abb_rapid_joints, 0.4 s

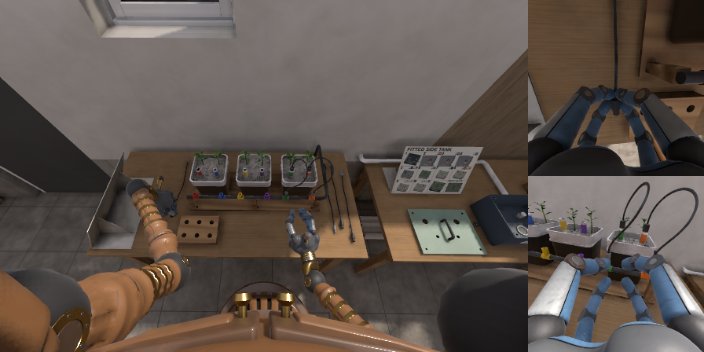R joints -40 -31 6 89 49 36 91, 493 -151 183, 99 14 -7, 6 -79 -62, 37, tips 0 -28 179, 28 0 179, 0 29 179, -28 0 179. L joints 1 13 37 73 2 -81 97, 575 478 63, 13 -11 -98, 70 -69 17, 14, tips 0 11 180, 14 -3 179, 2 -23 177, -19 3 176. Torso joints 617. Base. Head 0 57. Camera 104 0 1116, 54 0 -84, 0 -100 0
T_ROB_R: MoveAbsJ [-39.8,-30.7,5.8,88.7,49.0,36.3,90.6], vmax, fine, tool0;
T_ROB_R: g_MoveTo 37.1;
T_ROB_R: Set_thumb [0.0,-28.1,179.0];
T_ROB_R: Set_index [28.1,-0.3,178.7];
T_ROB_R: Set_middle [-0.5,28.7,178.8];
T_ROB_R: Set_ring [-27.7,0.3,179.1];
T_ROB_L: MoveAbsJ [1.4,12.5,37.2,73.0,2.3,-80.9,96.9], vmax, fine, tool0;
T_ROB_L: g_MoveTo 14.0;
T_ROB_L: Set_thumb [0.0,10.6,179.7];
T_ROB_L: Set_index [14.1,-2.8,178.9];
T_ROB_L: Set_middle [2.1,-23.1,177.4];
T_ROB_L: Set_ring [-19.5,2.6,176.3];
Set_torso [616.9];
Set_base [0.0,0.0,0.0];
Set_head [0.0,57.2];

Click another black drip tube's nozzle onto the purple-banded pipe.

T_ROB_R: MoveAbsJ [-40.2,-33.7,9.4,93.6,49.2,24.0,86.5], vmax, fine, tool0;
T_ROB_R: g_MoveTo 37.0;
T_ROB_R: Set_thumb [0.0,-28.3,179.0];
T_ROB_R: Set_index [28.2,-0.1,178.7];
T_ROB_R: Set_middle [-0.5,28.6,178.8];
T_ROB_R: Set_ring [-28.3,0.2,179.2];
T_ROB_L: MoveAbsJ [-2.2,-4.1,37.1,97.8,18.2,-81.1,100.0], vmax, fine, tool0;
T_ROB_L: g_MoveTo 0.4;
T_ROB_L: Set_thumb [0.0,-0.8,173.4];
T_ROB_L: Set_index [-0.8,0.3,170.7];
T_ROB_L: Set_middle [0.2,-11.8,172.0];
T_ROB_L: Set_ring [-11.0,0.0,171.9];
Set_base [0.0,0.1,0.0];
